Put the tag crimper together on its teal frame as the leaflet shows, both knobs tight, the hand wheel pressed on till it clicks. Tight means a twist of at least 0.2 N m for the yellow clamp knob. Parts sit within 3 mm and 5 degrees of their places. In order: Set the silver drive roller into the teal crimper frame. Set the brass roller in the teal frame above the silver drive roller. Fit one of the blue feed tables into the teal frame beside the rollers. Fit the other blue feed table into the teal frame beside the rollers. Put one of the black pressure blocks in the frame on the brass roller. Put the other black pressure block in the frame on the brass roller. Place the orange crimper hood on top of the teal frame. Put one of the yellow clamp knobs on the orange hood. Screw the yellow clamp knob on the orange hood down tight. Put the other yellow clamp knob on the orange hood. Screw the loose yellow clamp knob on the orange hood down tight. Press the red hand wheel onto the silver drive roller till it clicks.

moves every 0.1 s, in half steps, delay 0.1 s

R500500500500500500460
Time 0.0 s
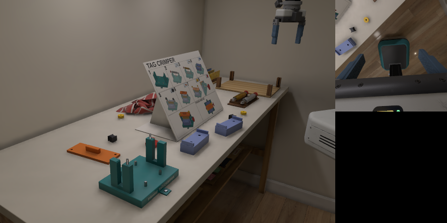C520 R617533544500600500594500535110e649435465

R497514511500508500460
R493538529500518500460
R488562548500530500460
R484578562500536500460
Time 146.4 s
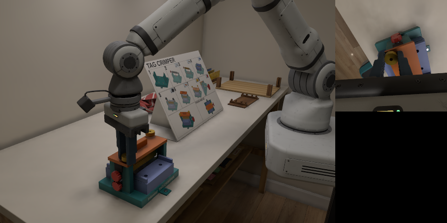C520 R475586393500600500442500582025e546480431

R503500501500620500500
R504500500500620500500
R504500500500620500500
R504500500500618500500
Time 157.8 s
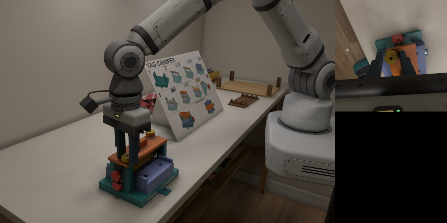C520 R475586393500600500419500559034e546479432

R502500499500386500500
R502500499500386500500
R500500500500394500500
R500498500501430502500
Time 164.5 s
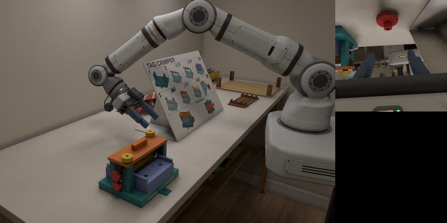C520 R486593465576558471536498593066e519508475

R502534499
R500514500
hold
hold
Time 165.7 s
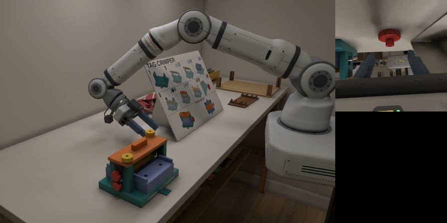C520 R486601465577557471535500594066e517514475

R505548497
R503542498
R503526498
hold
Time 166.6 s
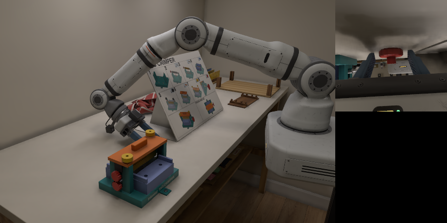C520 R487610464577557471535500594064e515519475

R500498500500500500460
R500500500500500500460
R502500499501500502490
R502500499500500500490
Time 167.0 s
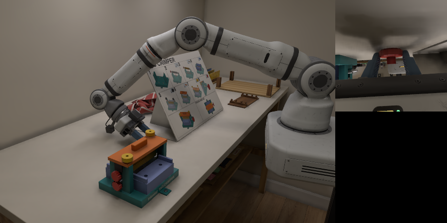C520 R487610464577557471535500594045e515519475

R500500500500500500490
hold
hold
hold
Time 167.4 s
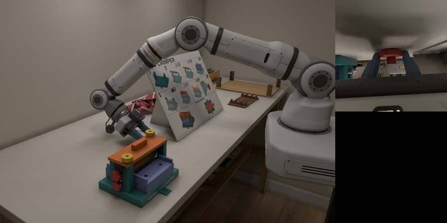C520 R487610464577557471535500594045e515519475

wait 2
R503474501501500502500
R503450501504500503500
R503444501516504507500
R504460500526506510500
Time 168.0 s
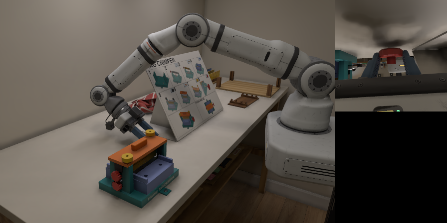C520 R487605465576558472535499594045e517515475

R511478496535510513500
R520490491536510515500
R528498489537512516500
R530502488535512517500
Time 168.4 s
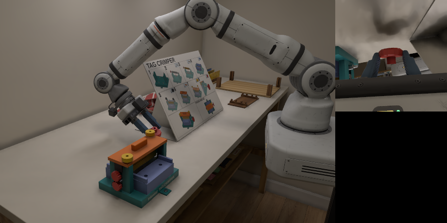C520 R489600464569569481542483589045e522502471

R530502488535514517500
R530502488533514518500
R530500488533514518500
R531500490531514519500
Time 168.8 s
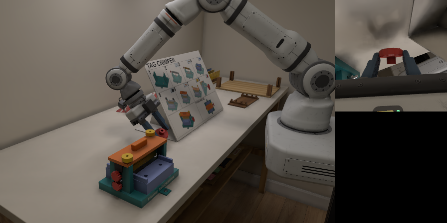C520 R495600461559580493553468579045e529490466

R530500488532514521500
R528500489531516522500
R530498488531516522500
R528498489531516522500
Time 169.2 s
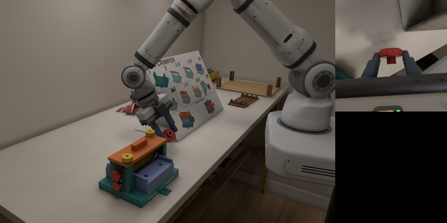C520 R501601459547588507565460565045e537480460

R530498488529516523500
R530498488527516524500
R528498489527516524500
R528498489527516524500
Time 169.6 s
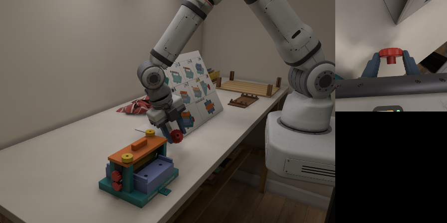C520 R507600457533592521578461549045e545473455

R528498489526518527500
R529496491525518528500
R531496490525518528500
R530496488525516528500
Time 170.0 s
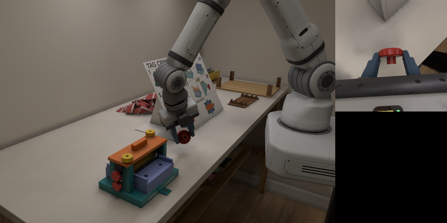C520 R513600455520592534589469532045e552469449

R527496487523516529500
R526498490522516531500
R521506493522516531500
R513516495519516530500
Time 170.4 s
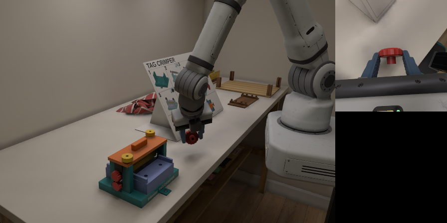C520 R518599452506588547597484518045e557467443

R504530500515512523500
R501538502509508516500
R498532501
R500520500
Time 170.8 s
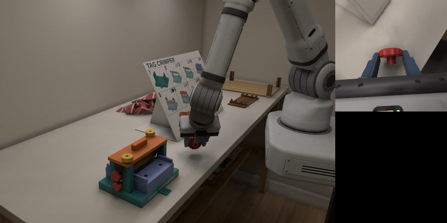C520 R520605452496582557600499509045e555470436

R500512500
R500510500
R500508500
R500504500
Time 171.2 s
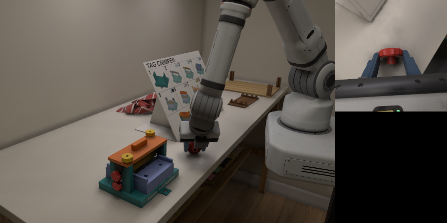C520 R520608452495582557600500508045e553473435

R500504500500500500500
hold
hold
R500504500500500500515
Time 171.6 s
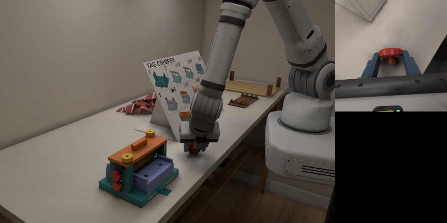C520 R520608452495582558600500508045e552473434

hold
hold
hold
hold
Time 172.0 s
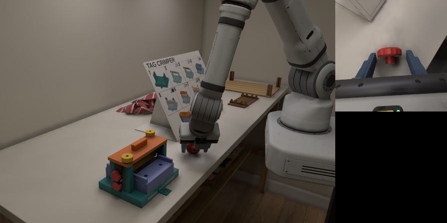C520 R520608452495582558600500508060e552473434

hold
R500500500491500500500
R501500502478500498500
R502500503466500496500
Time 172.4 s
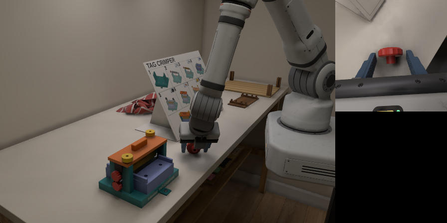C520 R520608452495584554600501508060e552473435

R502500503463500495500
R500502500462500498500
R502502499462500498500
R500502500462500498500
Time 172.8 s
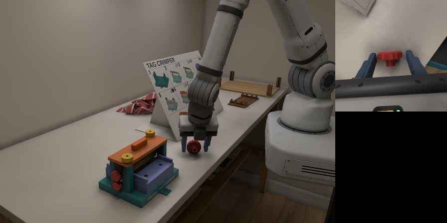C520 R520609452497595532600500508060e555468445

R500504500463500495500
R499504498463500495500
R499504498464500497500
R502504499464500497500
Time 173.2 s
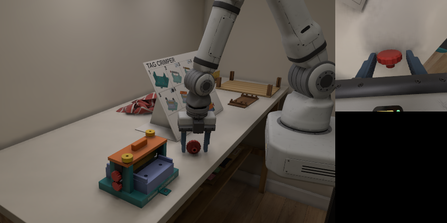C520 R520609452500600506600499508060e556465454

R501504497462500498500
R500504496462498498500
R500504496462498498500
R499502494462500498500
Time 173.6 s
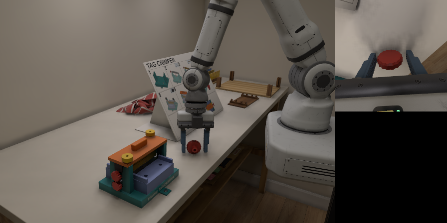C520 R520610452502598481600500508060e554466463

R499502494464500497500
R500500496471500498500
R499500498
R499500498
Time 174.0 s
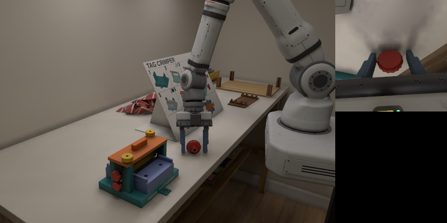C520 R520611451503592460600500507060e550469471

hold
R500500500500500500460
R500500500498500501460
R500500500500500500460
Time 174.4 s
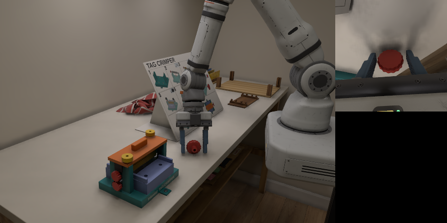C520 R520611451503591460600500508059e550469472

R500500500500500500460
R500498500500498500460
R500500500500500500490
R500500500500500500490
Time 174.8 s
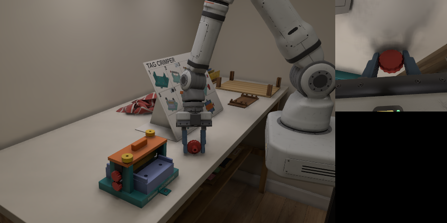C520 R520611451503591459600500508046e550469472

R502500499500500500490
hold
hold
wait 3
R493476495500506500500
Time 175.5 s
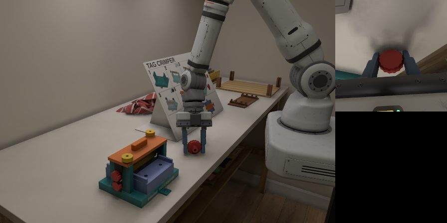C520 R520611451503591459600500508046e550469472

R483458491502514499500
R470458483503524501500
R459476475503532501500
R452492472500536500500
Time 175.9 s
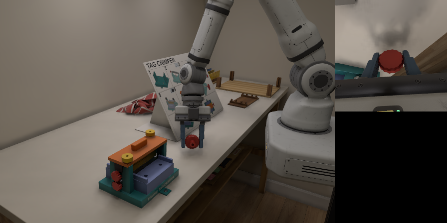C520 R517605449500592460600500499046e555466470

R452498472500538500500
R452498472498538501500
R452498472498538501500
R452498472498538501500
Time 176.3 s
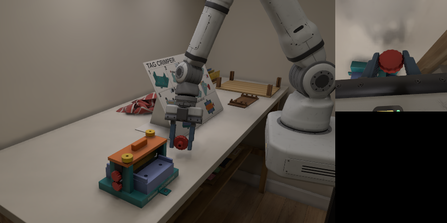C520 R507604443490592462596500473046e554466466

R453500473497536502500
R464510481497530502500
R481520490498520501500
R491516496499510503500
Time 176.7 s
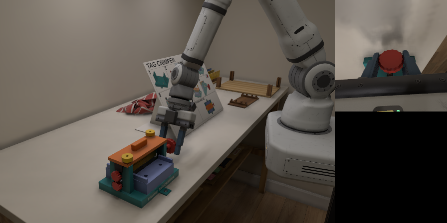C520 R498605438480591464587500451046e552467462

R497506499
hold
hold
hold
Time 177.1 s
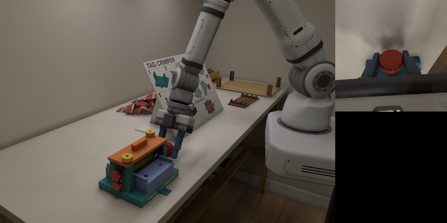C520 R497607437477591465585500447046e550469461

R498500492501500497500
R492500486
R491502484
R493500488
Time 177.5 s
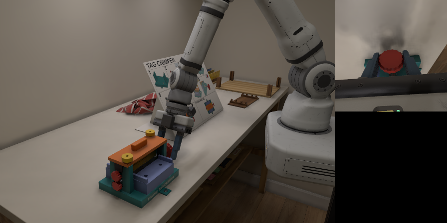C520 R496607436478591465585500447046e550469460

R496498493
hold
R499500498
hold
hold
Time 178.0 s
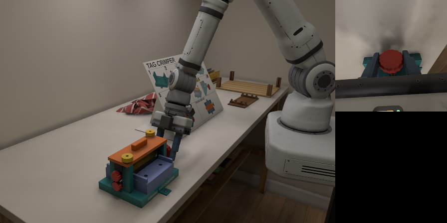C520 R496607434478591465585500447046e549470459

R497500495
R494500490
R492500486
R493502488498500501500
R494502490
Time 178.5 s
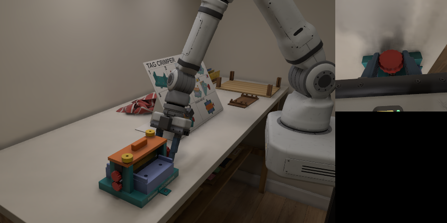C520 R495607433478591465585500447046e549470458

R490504487497500502500
R488506482
R487506480497500502500
R486506478
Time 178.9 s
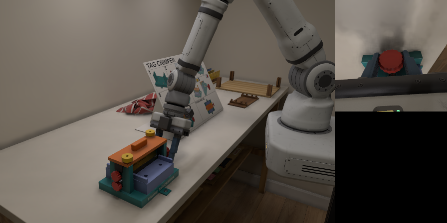C520 R494607433478591464584500447046e549470458

hold
hold
R492506486
R495504491498500501500
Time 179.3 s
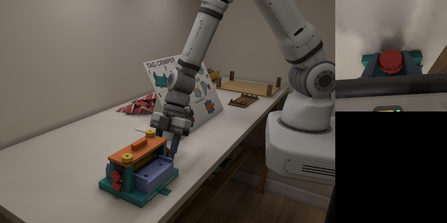C520 R494607432478591464584500446046e549470458

R499502498500500500500
R502500503502500499500
hold
R502500503
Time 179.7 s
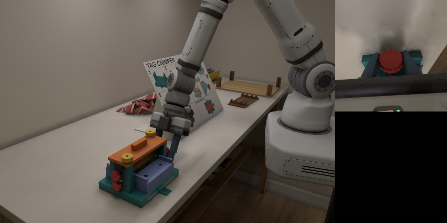C520 R494607432478591465584500446046e549470458

hold
hold
R501500502500500500515
hold
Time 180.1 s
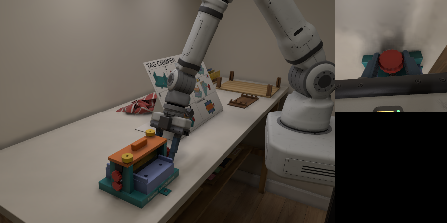C520 R495607433478591465584500446046e549470458

hold
hold
hold
hold
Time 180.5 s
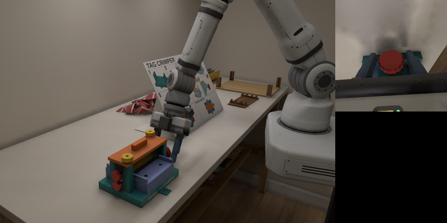C520 R495607433478591465584500446061e549470459

R503484505
R511458515
R517426527
R523404533
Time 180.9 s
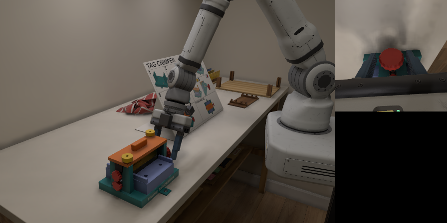C520 R495604434478591465584500446061e552467459

R521394534
R520392532
R518404529
R514424522
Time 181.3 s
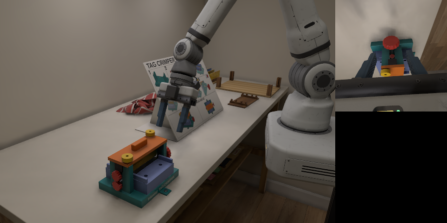C520 R499583441478591465584500446061e571457464

R508452514
R503478505
hold
hold
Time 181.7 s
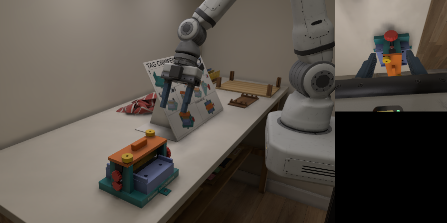C520 R502572444478591465584500446061e581453465

hold
hold
hold
hold
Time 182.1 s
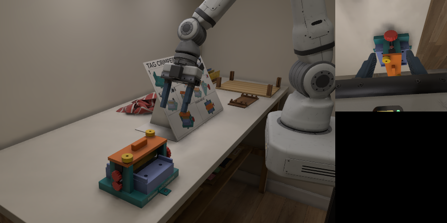C520 R502572444478591465584500446061e581453465

hold
hold
hold
hold
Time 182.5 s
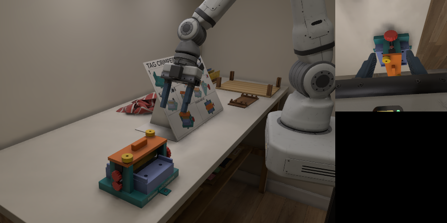C520 R502572444478591465584500446061e581453465

done
